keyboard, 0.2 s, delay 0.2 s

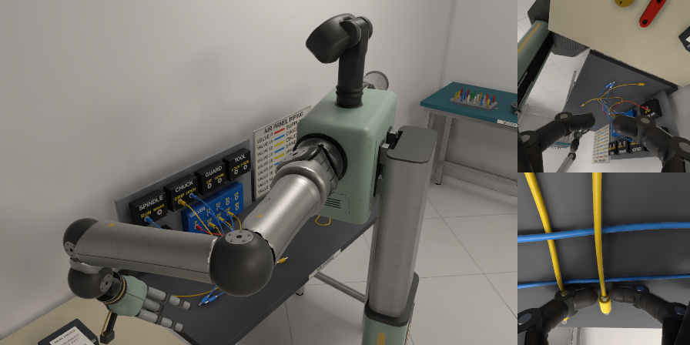R 315 1075 1817, 7 92 38, -94 -6 32, 10, tips 0 -15 129, 23 103 129, 0 13 130, -23 102 129. L -265 748 774, 19 83 52, -94 1 33, 17, tips 0 18 129, 23 -103 129, 0 -16 131, -23 -103 129. Base. Camera 1077, -1 47 88, 100 2 0

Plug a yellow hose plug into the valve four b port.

R> x10 thumb 0 2 0 middle 0 -3 0
